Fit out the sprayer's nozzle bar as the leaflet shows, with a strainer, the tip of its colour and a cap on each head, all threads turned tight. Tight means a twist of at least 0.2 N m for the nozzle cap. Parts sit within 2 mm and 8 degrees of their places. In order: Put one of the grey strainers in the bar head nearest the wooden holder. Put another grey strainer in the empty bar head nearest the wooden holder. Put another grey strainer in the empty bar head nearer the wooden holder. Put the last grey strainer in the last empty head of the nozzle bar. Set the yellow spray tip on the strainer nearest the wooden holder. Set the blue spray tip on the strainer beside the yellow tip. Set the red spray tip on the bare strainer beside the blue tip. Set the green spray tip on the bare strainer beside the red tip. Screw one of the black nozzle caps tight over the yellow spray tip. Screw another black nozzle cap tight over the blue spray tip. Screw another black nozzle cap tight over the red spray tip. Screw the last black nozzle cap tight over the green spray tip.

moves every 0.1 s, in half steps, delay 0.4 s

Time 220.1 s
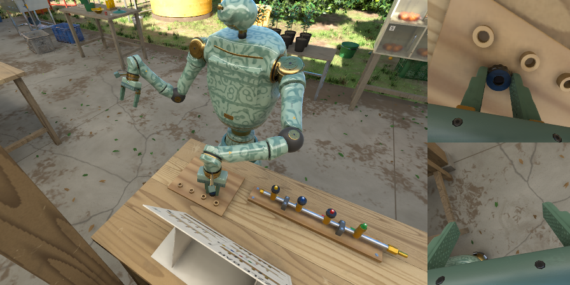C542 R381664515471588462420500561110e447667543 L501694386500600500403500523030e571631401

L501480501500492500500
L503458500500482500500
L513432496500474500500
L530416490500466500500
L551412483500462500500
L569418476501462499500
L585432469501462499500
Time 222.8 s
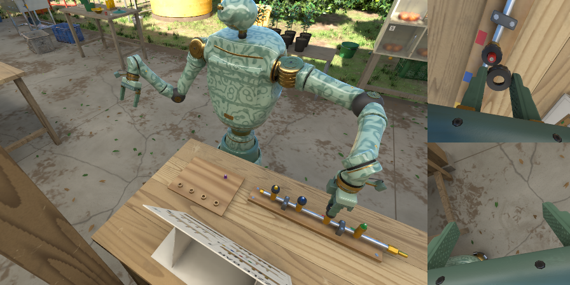C542 R381664515471588462420500561110e447667543 L603663349500600500469500405030e634603413

L549506481499480499500
L524502490499490499500
hold
hold
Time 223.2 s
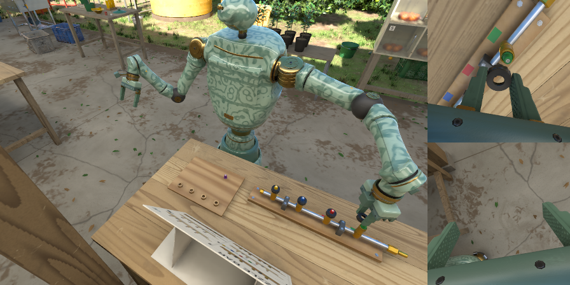C542 R381664515471588462420500561110e447667543 L625664341499600500496500400030e633603413

L499500501
L499500501
L490506501
L483512503
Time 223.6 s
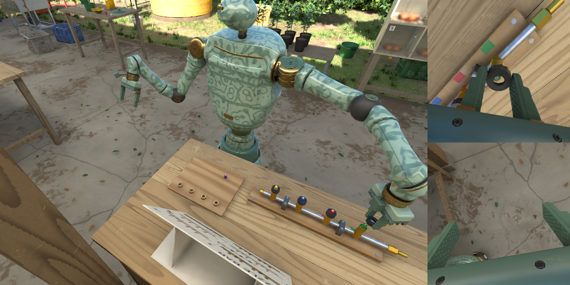C542 R381664515471588462420500561110e447667543 L629665339500600500503500400030e632604411

L483516503
L490516501
L494518500
L499520501
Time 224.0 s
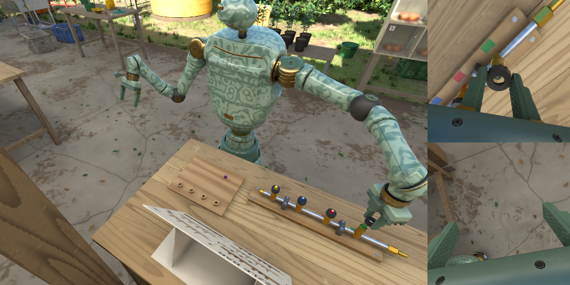C542 R381664515471588462420500561110e447667543 L628666339500600499503499400030e632604411

L500518500
L500516500
L499514501
L500512503500508500500
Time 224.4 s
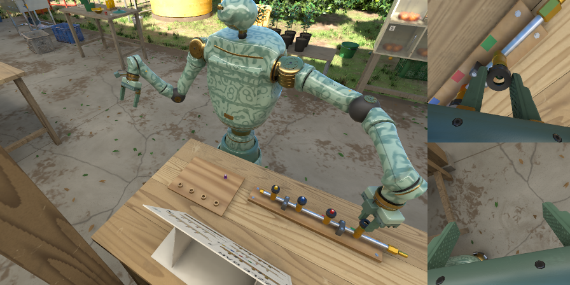C542 R381664515471588462420500561110e447667543 L626670339500600500502500400030e631605411

L500512503503546500500
L499512501503588500500
L497504503501608501500
L497502503501614501500
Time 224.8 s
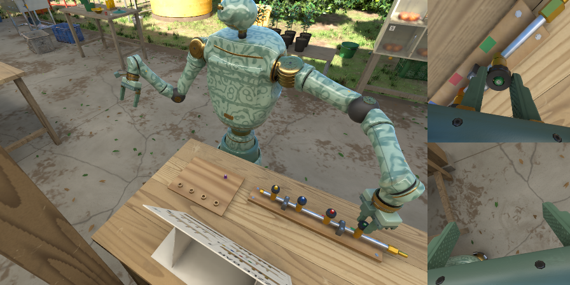C542 R381664515471588462420500561110e447667543 L626672339500600498500498400030e631606411

L497502503501614501500
L497502503500614500500
L497502503500614500500
L497502503501614501500
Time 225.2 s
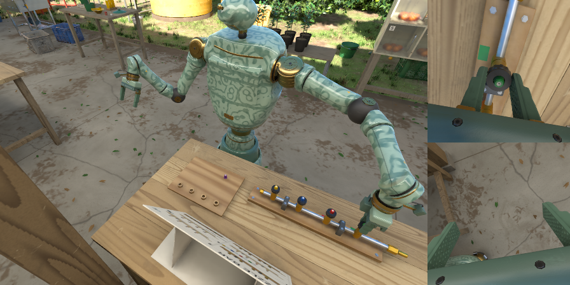C542 R381664515471588462420500561110e447667543 L626673339500600499443499418030e631607411

L496502501500614500500
L496502501500614500500
L496502501500614500500e499500499
L496502501500616500500
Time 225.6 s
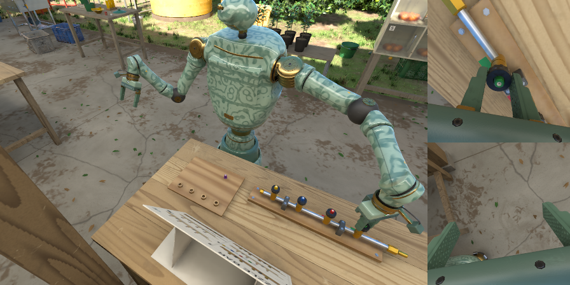C542 R381664515471588462420500561110e447667543 L626673339500600499401500488030e631607411

L494502503501616499500
L494502503500614500500
L494502503500614500500
L494502503500614500500
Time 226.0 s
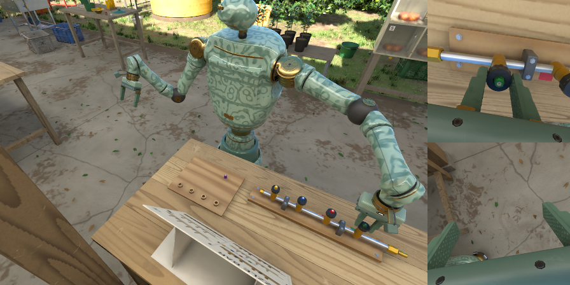C542 R381664515471588462420500561110e447667543 L626673339500600499424500565030e630608411

L494502503501614501500
L494502503501614501500e499496501
L496502504500614500500
L496502504501616501500
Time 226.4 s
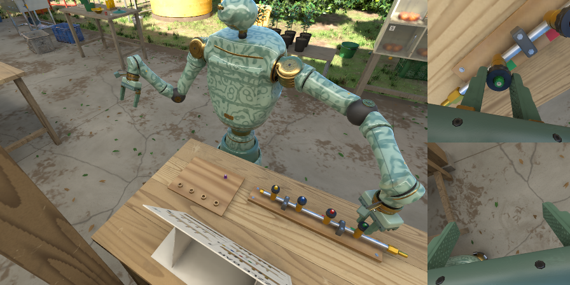C542 R381664515471588462420500561110e447667543 L627673339500600500498500600030e630608411

L494502506501616501500
L494502506500614500500
L496502504501614501500
L496502504503606500500
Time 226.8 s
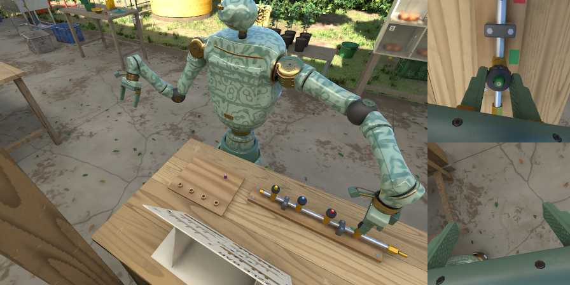C542 R381664515471588462420500561110e447667543 L626673339500600499573500569030e630608411

L496502504503568500500
hold
L497500506500506500500
hold
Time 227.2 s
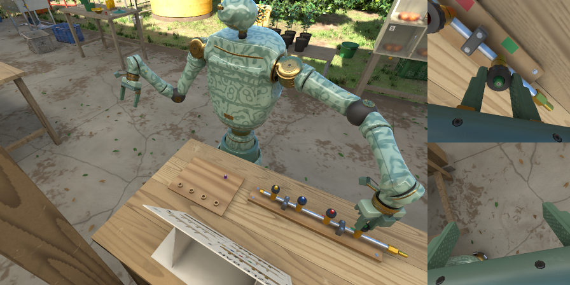C542 R381664515471588462420500561110e447667543 L626673339500600499599500484030e630609411

hold
L497500506503500500514
hold
L499498501500500500500
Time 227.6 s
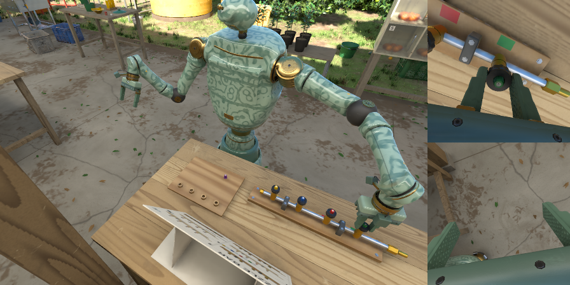C542 R381664515471588462420500561110e447667543 L626673339500600499596499473030e630609411

hold
L500500500500494500500
L500500500500456500500
L500498500500414500500
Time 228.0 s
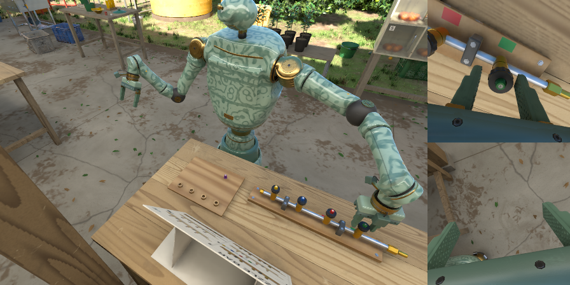C542 R381664515471588462420500561110e447667543 L626674340500600500596500472044e630609411

L501498501500394500500
L501500501500392500500
L500500500500392500500
L500498500500392500500
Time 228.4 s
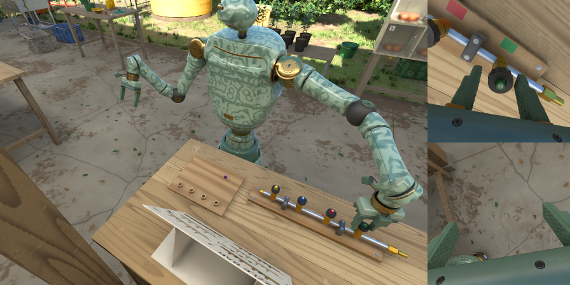C542 R381664515471588462420500561110e447667543 L626674339500600500600500494044e630609411

L499498501500392500500
L501500501500392500500
L501500501500392500500
L500498500500392500500e500492497
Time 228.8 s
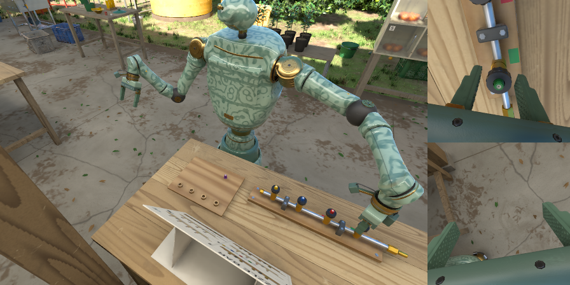C542 R381664515471588462420500561110e447667543 L626674339500600500573500568044e630609411

L499498501500390500500
L500498500500390500500
L500500500501392501500
L500500500501392501500
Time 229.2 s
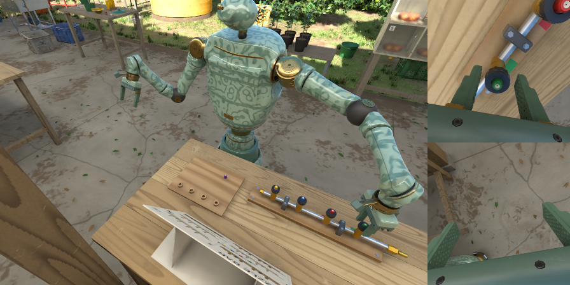C542 R381664515471588462420500561110e447667543 L626674339500600500502500600044e630609411

L499500501500392500500
L501498501500392500500
L501498501500392500500
L501500501500392500500
